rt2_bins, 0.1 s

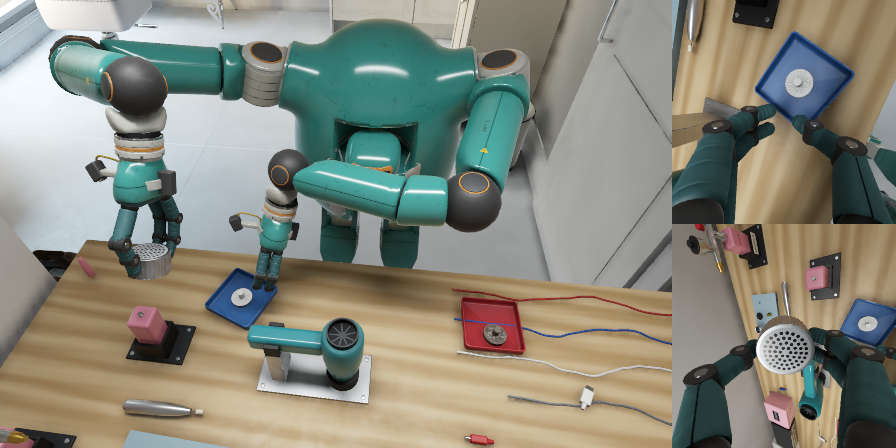R 489 -311 283, 44 -6 -90, -89 11 -44, 49, tips 0 -33 145, 12 33 146, -12 33 146. L 369 -200 75, 33 -25 -91, -93 -22 -28, 18, tips 0 18 145, 12 -17 147, -12 -18 147. Base. Camera 844 4 770, -67 -8 -74, -10 99 -2

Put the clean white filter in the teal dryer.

0 128 128 128 128 128 128 185 128 128 128 128 128 128 128 128 128 127 119 127 128 127 125 219 128 128 128 128 128 128 128 128 128 128 128 128
